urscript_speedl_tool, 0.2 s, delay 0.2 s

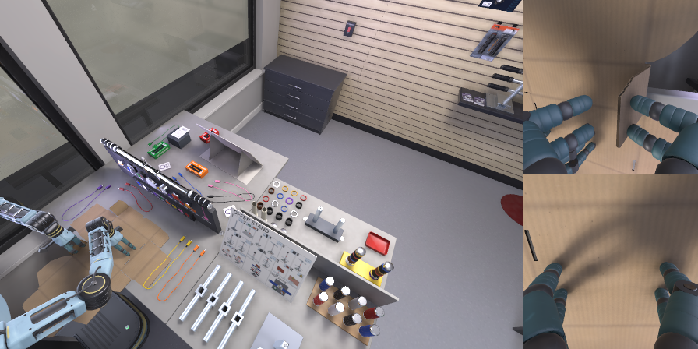R -692 1135 414, 1 100 0, -85 0 52, 112, tips 18 -66 131, 19 66 131, -19 66 131, -19 -66 131. L -863 1093 378, 25 95 -17, -81 30 50, 37, tips 19 27 111, 19 -26 111, -19 -26 111, -19 26 110. Base. Camera 1930, 2 79 62, 100 -3 0

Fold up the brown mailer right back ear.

speedl(in_tool([-0.001, -0.002, 0.000, 0.00, 0.00, 0.00]), a=5) # right
rq_move(23) # right
set_thumb([0.000, 0.000, 0.000]) # right
set_index([0.000, 0.002, 0.005]) # right
set_middle([0.000, 0.000, 0.000]) # right
set_ring([0.000, 0.000, 0.000]) # right
speedl(in_tool([0.002, -0.043, 0.093, -0.18, 0.01, 0.00]), a=5) # left
rq_move(171) # left
set_thumb([0.000, -0.006, -0.003]) # left
set_index([0.000, 0.000, 0.000]) # left
set_middle([0.000, 0.000, 0.000]) # left
set_ring([0.000, 0.005, 0.005]) # left
set_base([0.000, 0.000, 0.00])
